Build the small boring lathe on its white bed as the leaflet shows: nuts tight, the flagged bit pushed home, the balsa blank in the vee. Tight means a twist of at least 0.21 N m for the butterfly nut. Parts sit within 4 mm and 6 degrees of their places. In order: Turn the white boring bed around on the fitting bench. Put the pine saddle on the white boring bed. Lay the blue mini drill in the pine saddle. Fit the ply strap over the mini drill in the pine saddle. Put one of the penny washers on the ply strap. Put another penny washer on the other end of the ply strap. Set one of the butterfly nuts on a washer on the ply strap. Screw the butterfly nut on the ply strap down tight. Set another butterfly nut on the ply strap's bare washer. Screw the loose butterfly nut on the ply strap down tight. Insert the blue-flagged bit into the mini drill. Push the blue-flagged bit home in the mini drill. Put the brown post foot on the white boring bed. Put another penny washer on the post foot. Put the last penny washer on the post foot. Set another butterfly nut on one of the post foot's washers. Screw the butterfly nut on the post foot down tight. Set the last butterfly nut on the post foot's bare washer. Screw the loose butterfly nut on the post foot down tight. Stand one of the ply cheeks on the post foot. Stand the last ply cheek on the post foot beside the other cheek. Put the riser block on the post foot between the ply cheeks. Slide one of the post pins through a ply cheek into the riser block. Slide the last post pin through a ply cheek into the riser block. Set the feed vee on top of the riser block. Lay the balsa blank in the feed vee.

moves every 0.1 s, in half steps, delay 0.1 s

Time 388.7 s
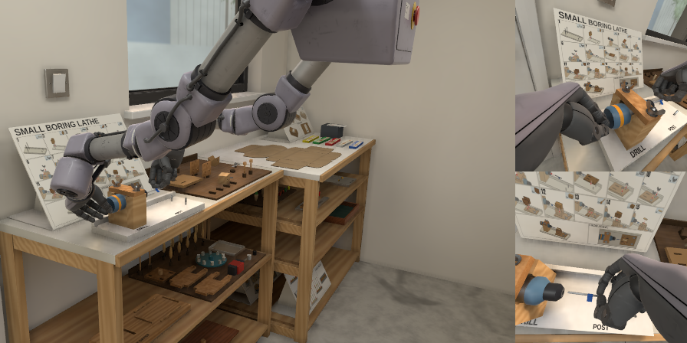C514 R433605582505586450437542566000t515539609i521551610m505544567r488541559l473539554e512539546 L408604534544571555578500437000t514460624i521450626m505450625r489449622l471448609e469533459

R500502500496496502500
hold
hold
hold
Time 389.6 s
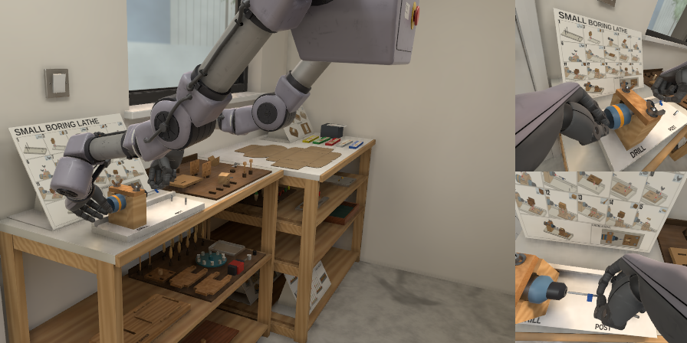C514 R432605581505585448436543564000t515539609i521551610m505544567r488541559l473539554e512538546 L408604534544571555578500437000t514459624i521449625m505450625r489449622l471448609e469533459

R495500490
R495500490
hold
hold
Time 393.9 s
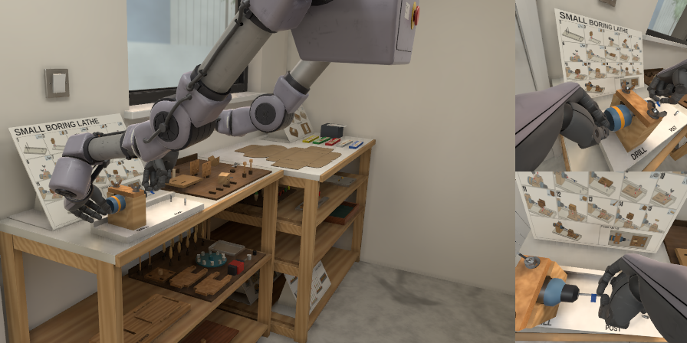C514 R429604575505586449436543564000t510542607i521552611m505545563r488543556l472540551e511539542 L408604533544571555578500437000t513462623i520453624m505451625r489449622l471448609e469533458

Rt500498500
R507500512t500494500i500505500m500500501
R516500529t502491501i501509500m500499505r500498505l500499504
R527492550t504492501i501507500m500499506r500499505 Lt501497499
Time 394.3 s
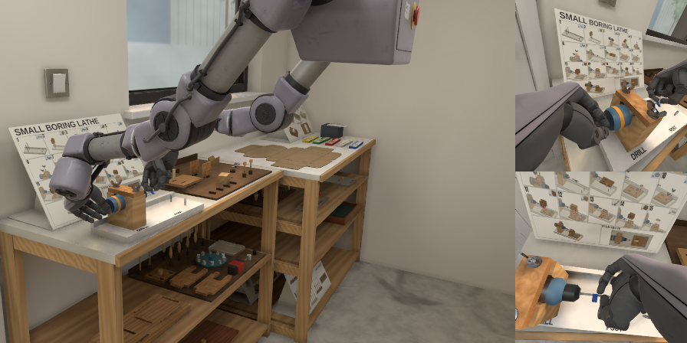C514 R429605575505585448436543564000t511540607i521554610m505545563r488543556l472540551e511539542 L408604533544571555578500437000t513462623i521452624m505451625r489449622l471448609e469533458

R534478566m500500506r500499505l500499504
R539466574m500500506r500499505l500499504
R536462568t501500501m500499505r500499505l500499504
R532464558
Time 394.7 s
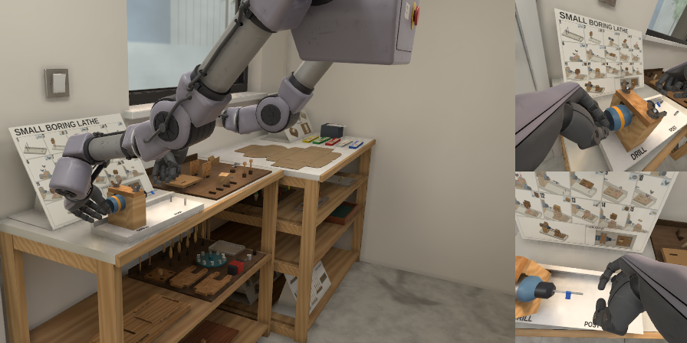C514 R436601587505586448436542564006t514532608i522561610m505544570r489541562l473539556e516539550 L408604533544571555578500437000t513462623i520452623m505451625r489449622l471448609e469534458

R525470546
R516480531m500500501l500500501
hold
hold
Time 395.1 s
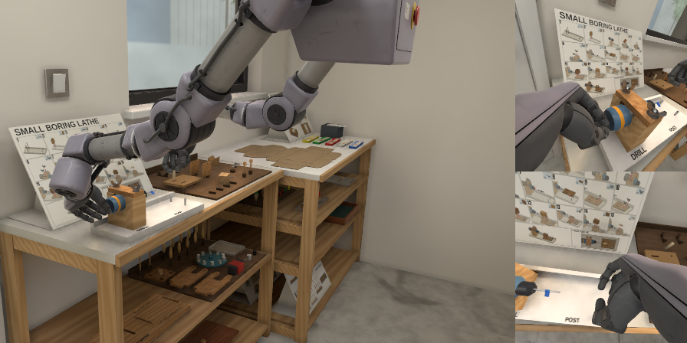C514 R441595596505586448436542564005t515532609i522561610m505543574r489540566l473538559e520539557 L408604533544571555578500437000t513462623i520452623m505451625r489449622l471448609e469534458

hold
Rt504501501i500504502m500500501
Rt524513502i502519509m500499515r500499507l500499501
Rt542530495i505551506m500529545r500508534l501499514
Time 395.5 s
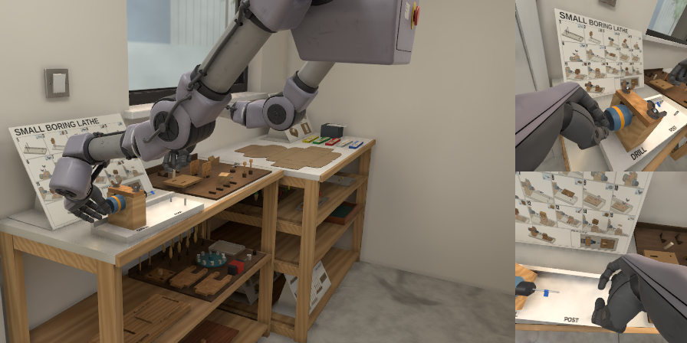C514 R441595597505585448436543564006t518533609i522564612m505543575r489540566l473538559e520539557 L408604533544571555578500437000t513462623i520452623m505451625r489449622l471448609e469534458

Rt543546481i507568491m500581544r497550553l496523540
Rt523554468i506555482m500602514r492594531l487567536
Rt498545469m500577486r491594496l483582510
Rt490526482i501509492r494557477l487561486
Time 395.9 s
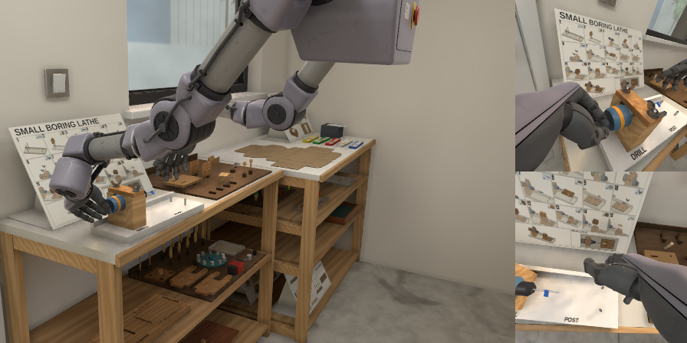C514 R441595597505585448436543564033t568585587i529635605m505631619r484609620l465580605e519539557 L408604533544571555578500437000t513462623i520452623m505451625r489449622l471448609e469534458

Rt492509494i500500499m500507494r498518486
Rt499501500i498484509m500491505r500501499l499505495
Rt503497502i496461511m500468513r502480512l502491506
Rt505496503i495453503m500448507r504455514l506472512
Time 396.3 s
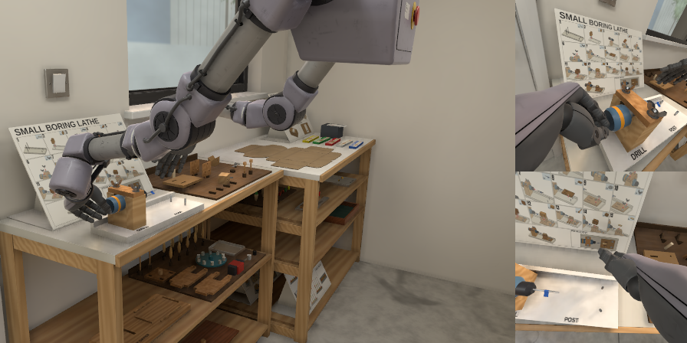C514 R441595597505585448436543564019t559601576i529628608m505641612r480641601l456620588e519539557 L408604533544571555578500437000t513462623i520452623m505451625r489449622l471448609e469534458

Rt503496503i497461494m500451497r505448504l509458506
Rt503496502m500471493r504459494l508462496
Rr502479492l505477493
Ri500498499m500496497
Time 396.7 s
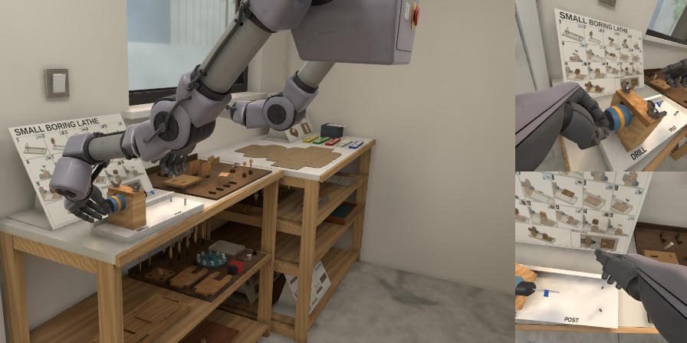C514 R441595597505585448436543564000t563597579i524582606m505587613r486583608l466574594e520539557 L408604533544571555578500437000t513462623i520452623m505451625r489449622l471448609e469534458

Rl501496499
hold
R498502500496504500500i499490495m500489495r501490495l502491495
R494504496488514501500i499483489m500481489r501482489l503486490
R490506495480522501500i499479483m500477482r502479482l503484484
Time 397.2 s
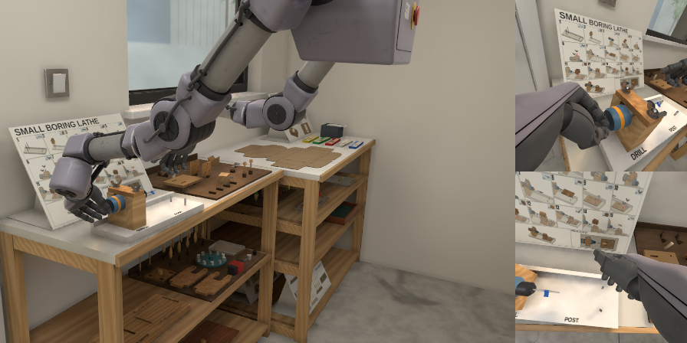C514 R441595596505585447436543564000t564596579i524578604m505582610r486576604l468566591e519539557 L408604533544571555578500437000t513462623i520452623m505451625r489449622l471448609e469534458

R488508493476526502500i499483480m500482478r501483479l502488482
R485508491476526504500i500498499m500498498r500498498l500499499
R487510489476528504500t499501500i500499499m500499498r500499499l500499499
R487510489476528502500t497502500i500499498m500499498r500499498l500500499
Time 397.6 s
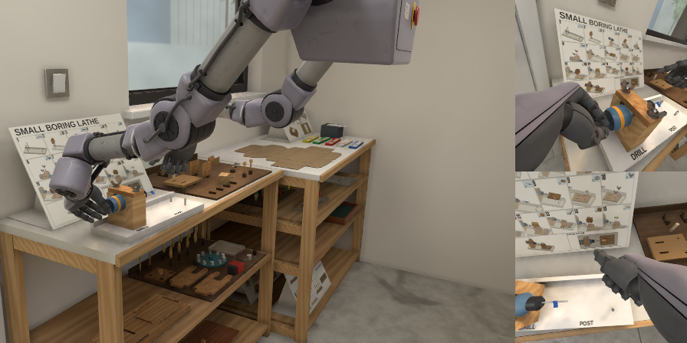C514 R438596594493575435447553566000t564595579i522556585m505558589r488554584l471550573e518537558 L408604533544571555578500437000t513462623i520452623m505451625r489449622l471448609e469534458

R485510489476528502500t496502499i500498497m500498497r500498497l500499498
R485508489476526502500t496502499i500498497m500498497r500498497l500499498
R487508489476528502500t496502499i500498497m500498496r500498497l500499498
R487508489476528502500t496502499m500498496r500498497l500499498
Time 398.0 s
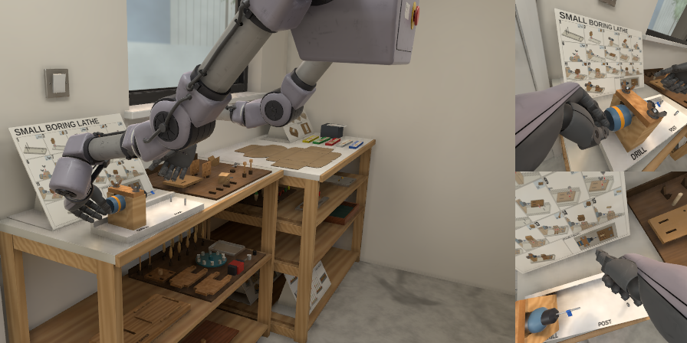C514 R434598591478563425460564565000t560598579i522556585m505558589r488554584l471550574e518537559 L408604533544571555578500437000t513462623i520452623m505451625r489449622l471448609e469534458

R487510489476528502500t496501499i500499497m500498497r500499498
R485510489476528504500t497501500i500499498m500499497r500499498l500500499
R487510487476528504500t498501500i500499498m500499498
R487512485476528502500i500499498m500499498
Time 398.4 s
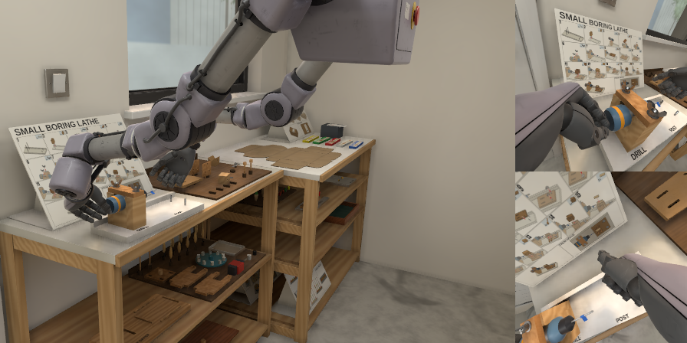C514 R430599588461548421471575560000t556599578i522554580m505555584r488552581l471549571e518537559 L408604533544571555578500437000t513462623i520452623m505451625r489449622l471448609e469534458

R485514483476526502500m500499498r500499499
R482520477480522501500i500499499
R480528467486518501500i500499499
R475528460492510501500t510495502m500499500r500499498l500498496
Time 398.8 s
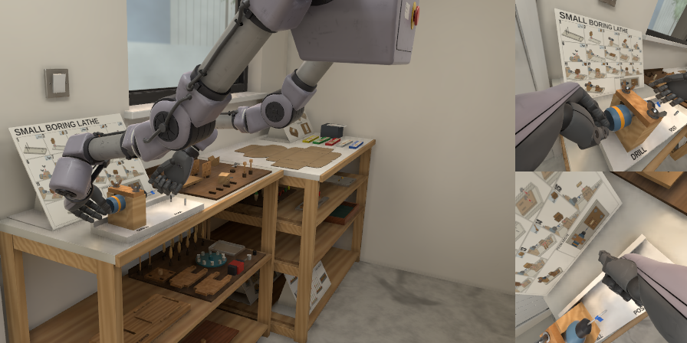C514 R426602583446534423481584551000t555600578i522553579m505554581r488551579l471549571e518537558 L408604533544571555578500437000t513462623i520452623m505451625r489449622l471448609e469534458

R473522454
R473512454
R473508450r500500499
R475506454
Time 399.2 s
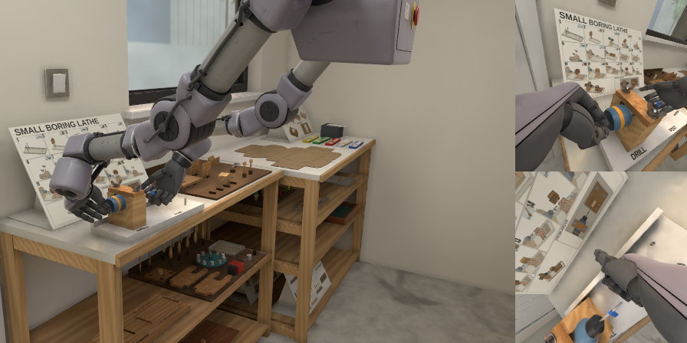C514 R421607574443531424483586548000t564596580i522553578m505553581r488550577l471547567e514537552 L408604534544571555578500437000t513462623i521452623m505451625r489449622l471448609e469533458

R480504463
R487502479
R493500490
hold
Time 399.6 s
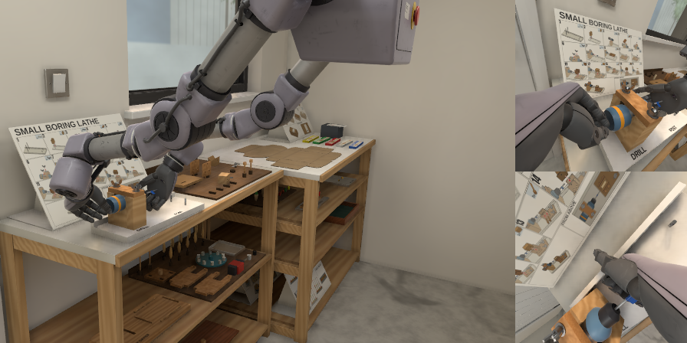C514 R416608566443531424483586548000t564595580i522553578m505553581r488550577l471547567e511537547 L408604534544571555578500437000t513462623i521452624m505451625r489449622l471448609e469533458

hold
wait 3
R502500504
hold
hold
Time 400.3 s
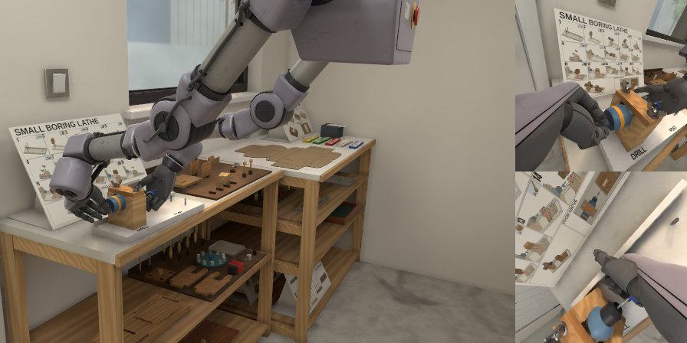C514 R416608565443531424483586548000t564595580i522553578m505553581r488550577l471547567e511537547 L408604534544571555578500437000t513462623i521452624m505451625r489449622l471448609e469533458

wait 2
R498500500
R498500496
R495500492
R497500492
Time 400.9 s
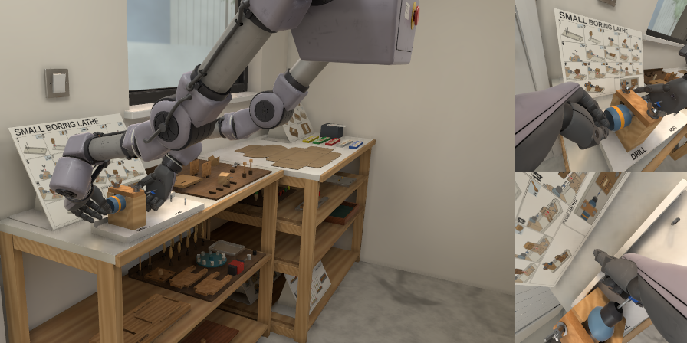C514 R416608565443531424483586548000t564595580i522553578m505553581r488550577l471547567e511537547 L408604534544571555578500437000t513462623i521452623m505451625r489449622l471448609e469533458

R495498492
R495500490
R493500488
R491500487
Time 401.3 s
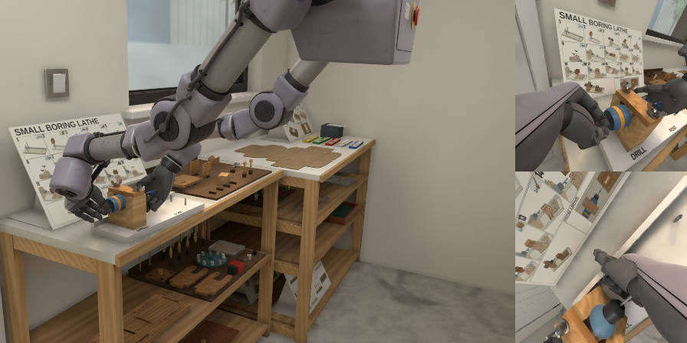C514 R415608564443531424483586549000t564595580i522553578m505553581r488550577l471547567e511537546 L408604534544571555578500437000t513462623i521452623m505451625r489449622l471448609e469534458

R491500483 Li500496502
R489500481
R488500477
R486500477
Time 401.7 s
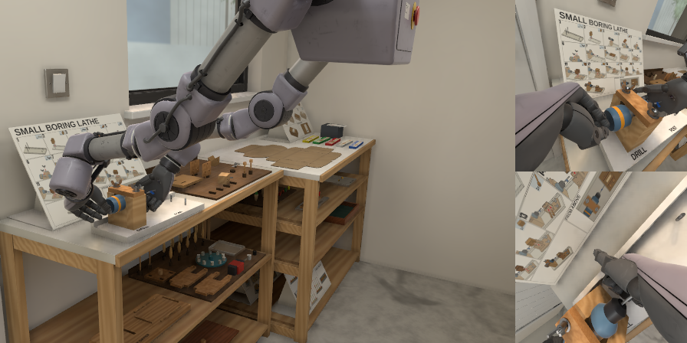C514 R415608563443532424482586549000t564595580i522553578m505553581r488550577l471547567e510537546 L408604534544571555578500437000t513462623i520453623m505451625r489449622l471448609e469534458

R491500481
hold
hold
R491502483
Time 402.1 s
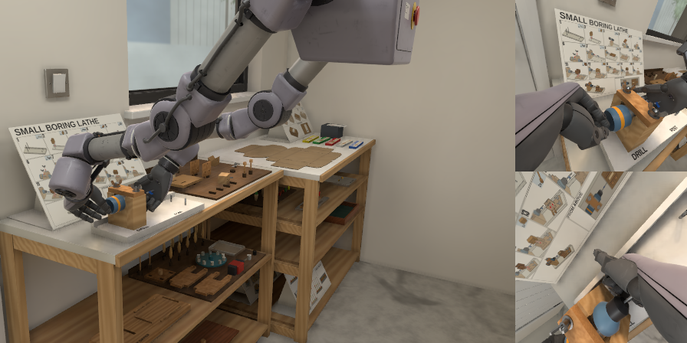C514 R414607562443531424482586548000t564595580i522553578m505553581r488550577l471547567e510537545 L407604533544571555578500437000t513462623i520453623m505451625r489449622l471448609e469534458

hold
hold
R500500500 L497498490
R511500521500504500500 L488496473
R525498544 L486498473
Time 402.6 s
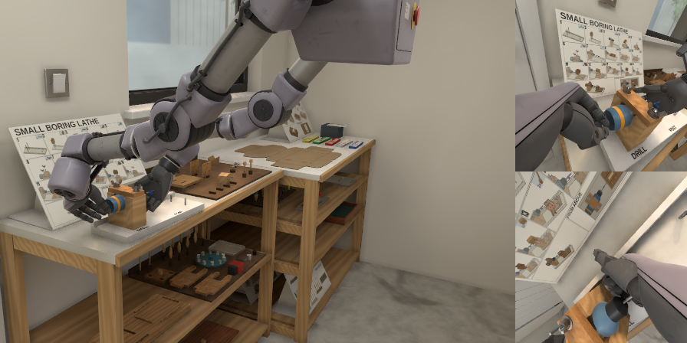C514 R414607563443531424482586548000t564595580i522553578m505553581r488550577l471547567e510537545 L407603532544571555578500437000t513461623i521449625m505451625r489449622l471448609e469534458

R536494562500504498500 Lt502485494i499507497m500504498
R539486572 Lt504472487i499515493m500508496
R536478568502500500500 L498498496t504470484i499517491m500509495
R532470556508492499500 L484492473t503480490i499512494m500506496
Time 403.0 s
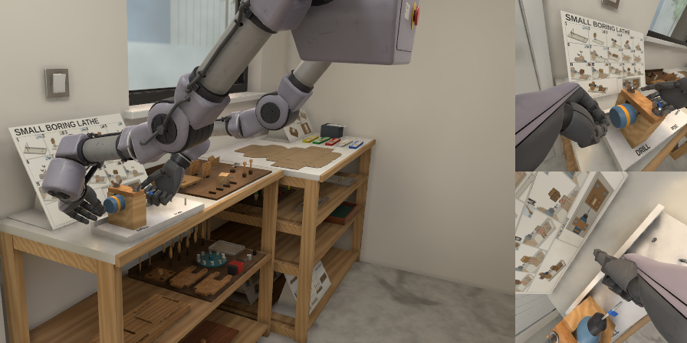C514 R421605575442531425484586549000t564595580i522553578m505553581r488550577l471547567e515538551 L406603530544571555578500437000t513455621i521450625m505450625r489449622l471448609e468534456

R529464546514484499500 L476490443498500502500t502490495i499507497m500504498
R520468531518476499500 L484504401487502509500t501499499i500502499m500502499
R518476525522474499500 L501522366473502518500t500505501i500499501m500501500
R515480519524472498500 L519524353465500520500i500499501
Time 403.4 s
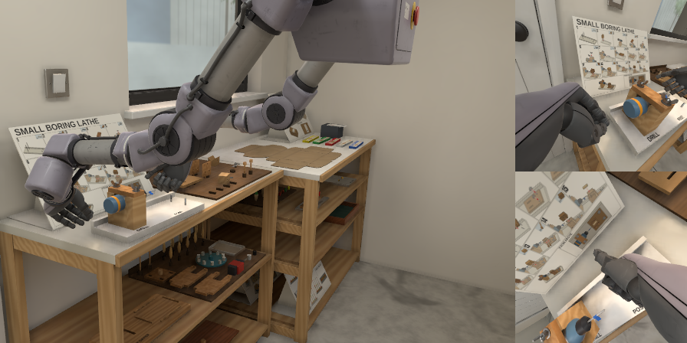C514 R427599584452540422478580555000t564595580i522553578m505553581r488550577l471547567e519539557 L402603514541576550577499437000t513456621i521449625m505449625r489449622l471448609e470539449

R517482517526472496500 L525510362467498520500
R515480517526472496500 L530496368467496518500
R515480517526472496500 L535486365465496518500i500501499
R515482515524472498500 L542474371465496518500i500502499
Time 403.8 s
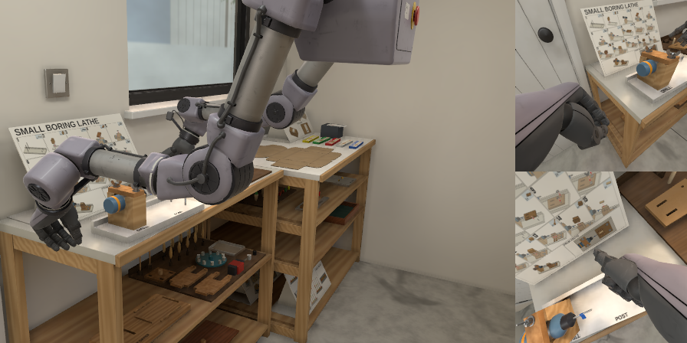C514 R431596588469556423468570564000t564595580i522553578m505553581r488550577l471547567e519538558 L407605484528591530579496439000t513459622i521448626m505450625r489449622l471448609e487550434

R515480517524472498500 L546462375465494518500
R517482515524472496500 L553450382467492518500
R515480515526474496500 L555440388469492518500t499510502i500499500m500499500
R515482515526474498500 L557428394471492518500t499506502
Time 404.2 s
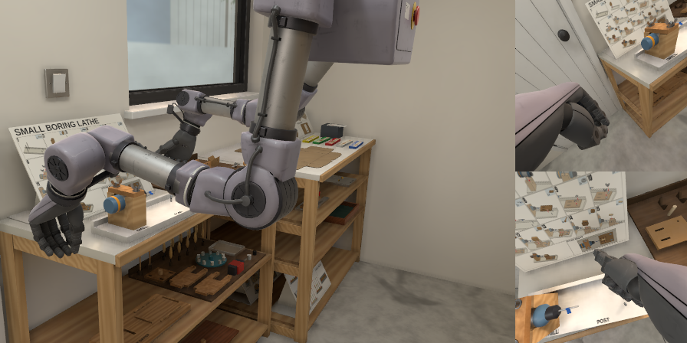C514 R435592592485570430455559568000t564595580i522553578m505553581r488550577l471547567e519538558 L417596458513599508583493445000t513460622i521449625m505450625r489449622l471448609e504554419

R515484513524472498500 L558422402473490518500
R515482515524472498500 L560420412475490518500i500500501
R515482513522476497500 L556426428479492515500t501498500i500501500m500501500
R513486511518480497500 L543440447485494511500t501497500
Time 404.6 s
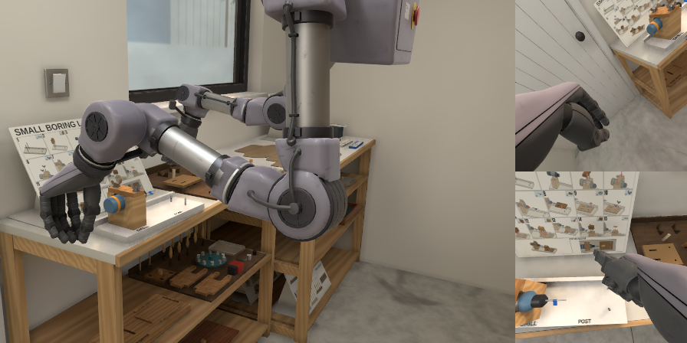C514 R439589595498581442443547567000t564595580i522553578m505553581r488550577l471547567e519538557 L428580438500600491587495452002t512466624i521447626m505449625r489449622l471448609e520553406

R508490507514484499500 L528456464488494507500
R504496504508492499500 L513478483t501497501
Lt501497501
Lt501497500
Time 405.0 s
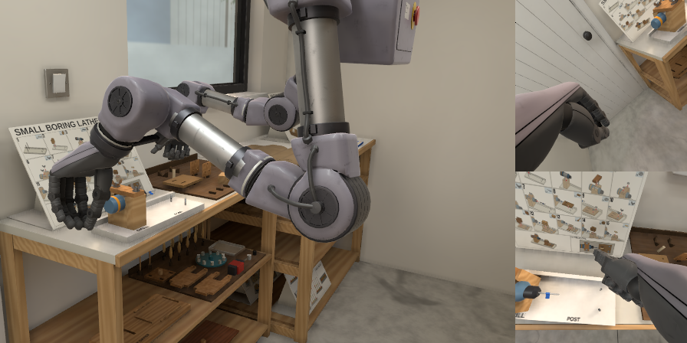C514 R441587597504586449437542566000t564595580i522553578m505553581r488550577l471547567e520539557 L433573431496599484589496455000t514462624i521449625m505450625r489449622l471448609e527551400

L500500500t501496500
Lt502485495i499508497m500503498
Lt504472487i499515493m500507496
R500500498 Lt505469484i499518492m500509495
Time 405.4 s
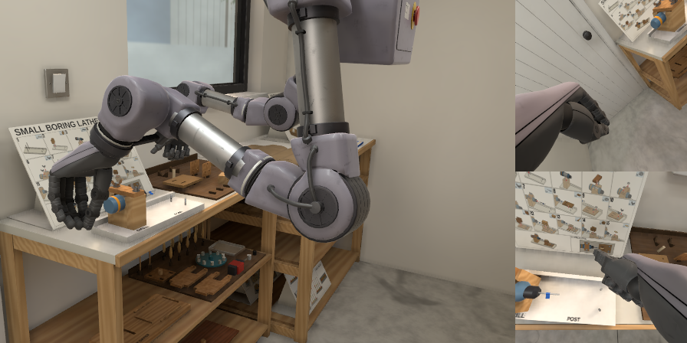C514 R441587597504586449437542566000t564595580i522553578m505553581r488550577l471547567e520539557 L433572431496599484589496455000t514458624i521449625m505450625r489449622l471448609e527551400

R498500496 Lt504479490i499513495m500506497
Lt502490495i499508497m500504498
Lt501499499i500503499m500501500
Lt501501499i500501499m500500501
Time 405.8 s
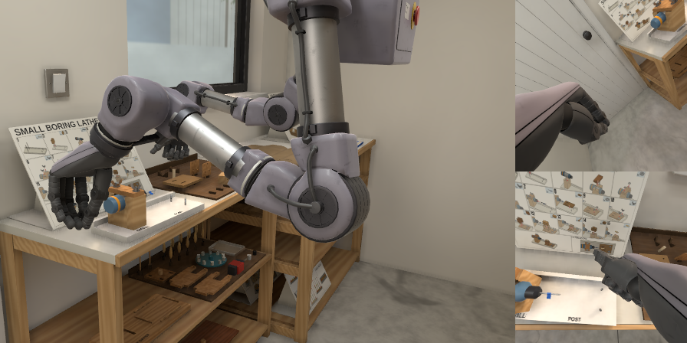C514 R441587596504586449437542566000t564595580i522553578m505553581r488550577l471547567e520539556 L433572431496599484589496455000t513457623i521450625m505450625r489449622l471448609e527551400

Lt501500499m500499500
Rt502498501i500499504 Lm500500499
Rt511480513i499500523m500498499r500499499 Li500501500
Rt507449532i501517542m500496498r500497497l500498499 Lm500501500
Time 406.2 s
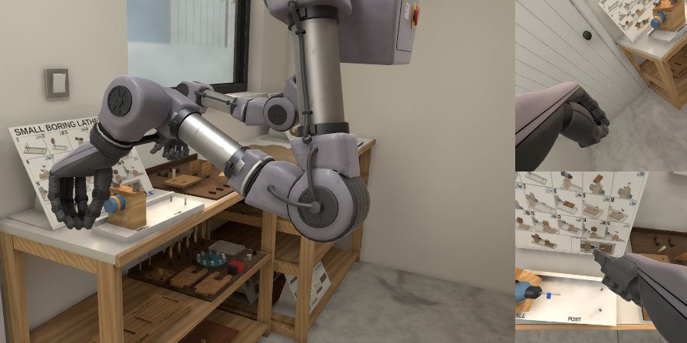C514 R441587596504586449437542566000t565595580i522552579m505553581r488550577l471547567e520539556 L433573431496599484589496455000t514459623i521449625m505450625r489449622l471448609e527551400

Rt480421542i503544541m500493496r500493493l501496498
Rt443414531i504551522m500492494r501492492l502492495
Rt449440513l502492494
Rt465468499i501514498r500497497 Lt501498500
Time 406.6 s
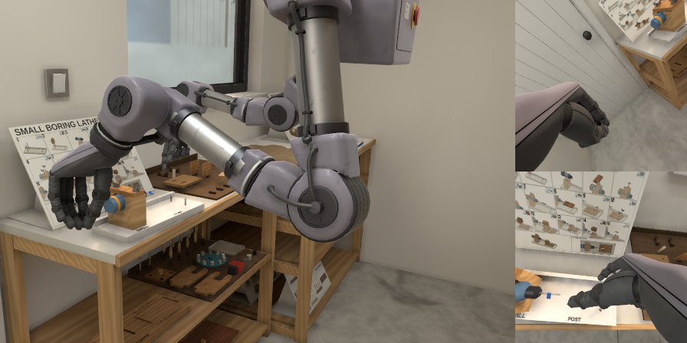C514 R441587596504586449437542566049t538507626i525598626m505545576r489542569l472541563e520539556 L433573431496599484589496455000t514460623i521449625m505450625r489449622l471448609e527551400

Rt487488497r500498498
Lt501497500
Li500502499
R512502507502502500500t499500500
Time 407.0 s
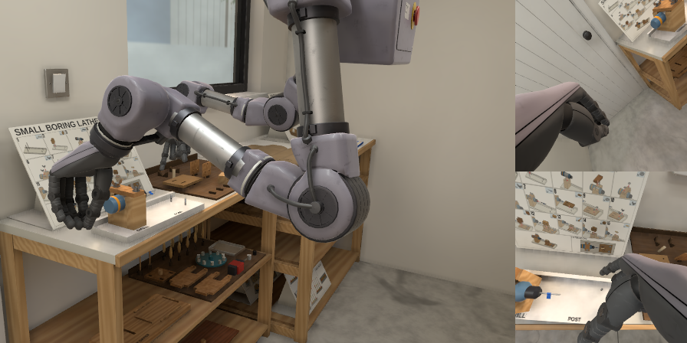C514 R441587596504586449437542566072t516488623i526605625m505543574r489540567l473537560e520539556 L433573431496599484589496455000t514459623i521449625m505450625r489449622l471448609e527551400

R531506520504506498500
R556514534508510495500
R573518547512516497500
R588520554514518497500
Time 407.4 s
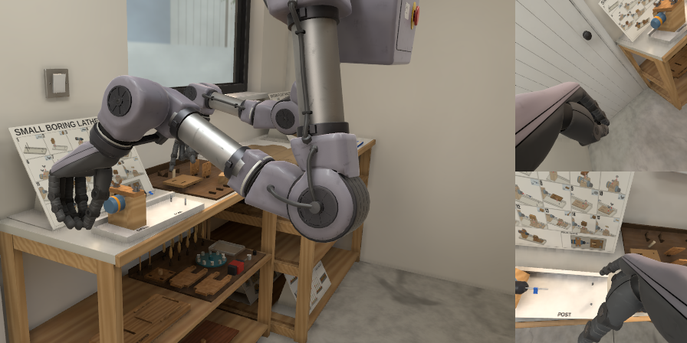C514 R449589602503588453442540571071t515488623i526605625m505543574r489540566l473537560e525541558 L433572431496599484589496455000t514459624i521449625m505450625r489449622l471448609e527551400

R592520556516518495500
R590520558516518495500
R594522558514520495500
R594522558514520495500
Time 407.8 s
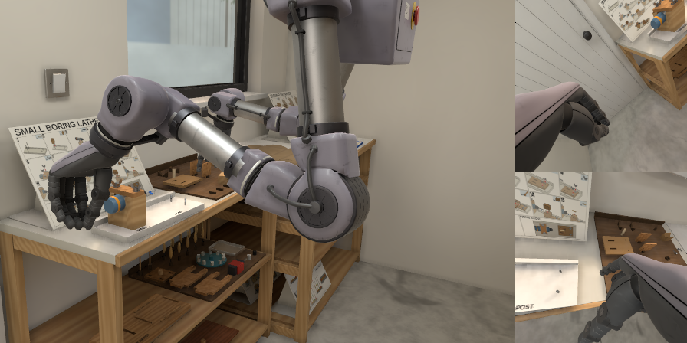C514 R468594614500593462453533582071t515488623i526605625m505543574r489540566l473537560e542545561 L433572431496599484589496455000t514459624i521449625m505450625r489449622l471448609e527551400

R586520555514518495500
R575518547514516495500
R563516540512514497500
R542510525506510498500
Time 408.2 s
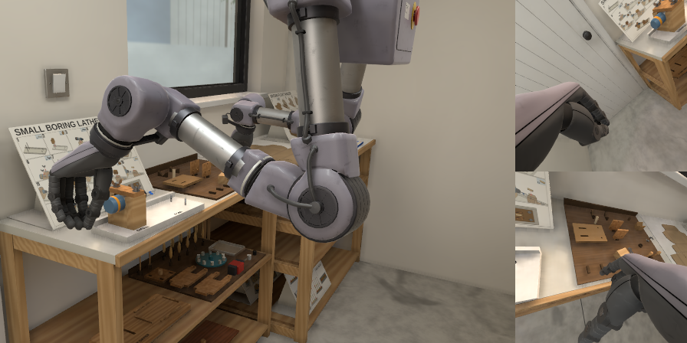C514 R485598625499596472465526590071t515488623i526605625m505543574r489540566l473537560e558544566 L433573431496599484589496455000t514459624i521449625m505450625r489449622l471448609e527551400

R519504511
hold
hold
B500499501
B498495506
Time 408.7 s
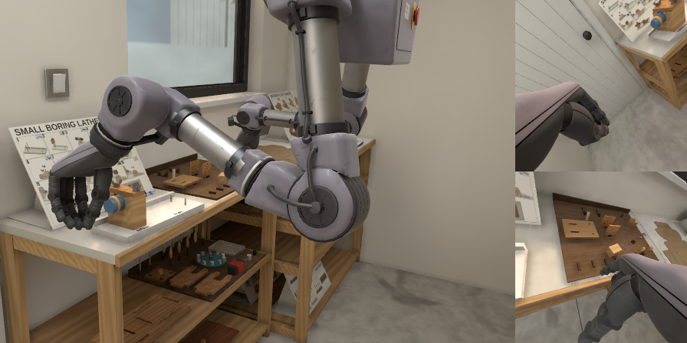C514 R489599628499596473468525591071t515488623i526605625m505543574r489540566l473537560e563543567 L433573431496599484589496455000t514459624i521449625m505450625r489449622l471448609e527551400

B495489517
B492480529
B489472542
B486464552
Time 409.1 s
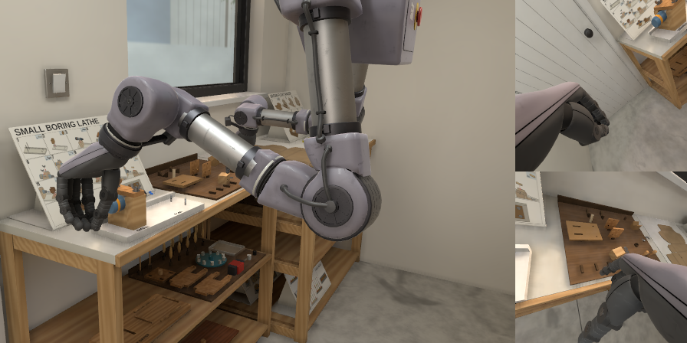C514 R485599628500596473464525590071t515488623i526605625m505543574r489540566l473537560e562543571 L438572429497599484591496459000t514459624i521449625m505450625r489449622l471448609e533551402

B484458562
B483453568
R498500500500500502500 B482449575
R500500502 B481446579
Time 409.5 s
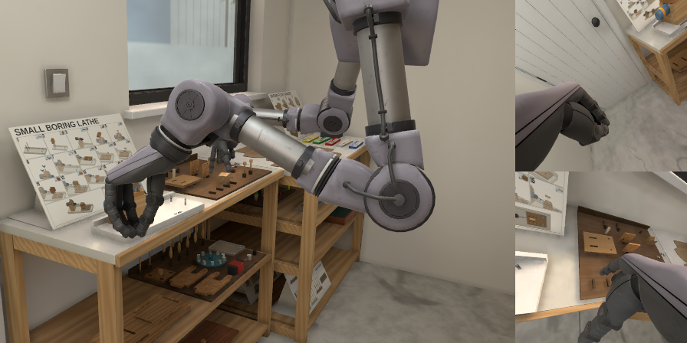C514 R471599629505596473450525583071t515488623i526605625m505543574r489540566l473537560e556543586 L459572425500599484597496475000t514459624i521449625m505450625r489449622l471448609e557551414

B481445580
B481445579
R500498502 B482448576
B483451572
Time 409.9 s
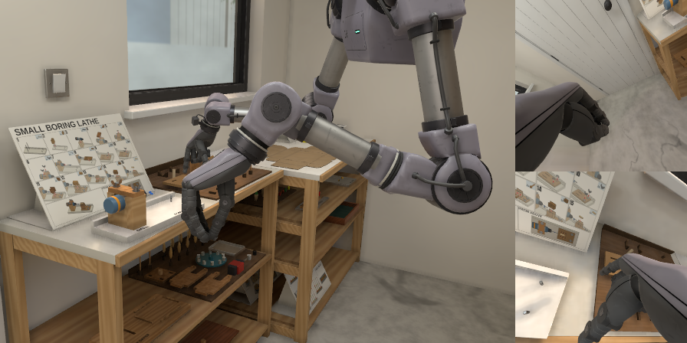C514 R452599626510596475432525569071t515488623i526605625m505543574r489540566l473537560e545543604 L488573425504599484600496498000t514459624i521449625m505450625r489449622l471448609e586551437

B483454567
B485460558
B488467548
B490474539
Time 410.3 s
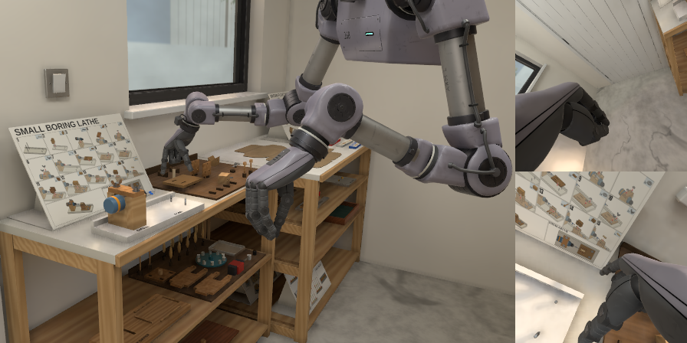C514 R437599621515596478420525554071t515488623i526605625m505543574r489540566l473537560e532543617 L511573430507599485598496518000t514459624i521449625m505450625r489449622l471448609e605551461

B493483526
Lt501497499 B496492513
hold
hold
